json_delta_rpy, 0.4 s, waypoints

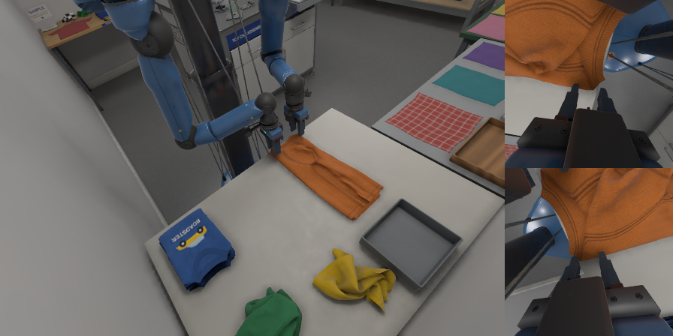R 234 12 45, 5 0 -100, 99 -14 5, 38. L 224 154 39, 5 0 -100, -100 0 -5, 38. Base. Camera 790 -385 796, -56 28 -78, 61 78 -16

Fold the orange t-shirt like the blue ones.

{"right": {"position": {"x": -11.2, "y": -1.2, "z": -11.0}, "rotation": {"roll": -0.1, "pitch": 0.0, "yaw": 7.8}}, "left": {"position": {"x": -0.5, "y": -6.4, "z": -4.5}, "rotation": {"roll": -0.1, "pitch": 0.1, "yaw": 0.0}}, "base": {"forward": 0.0, "left": -0.1, "turn_left": 0.0}}
